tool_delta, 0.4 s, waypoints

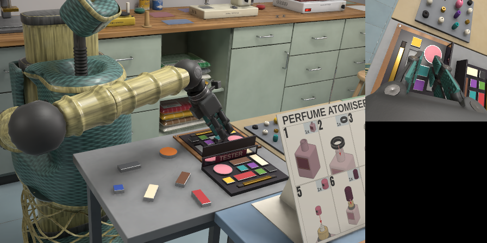R 151 590 1238, 52 83 20, 48 -9 -87, 25. Camera 641, 2 42 91, 100 -5 0

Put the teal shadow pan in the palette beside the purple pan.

R496499503501498501498
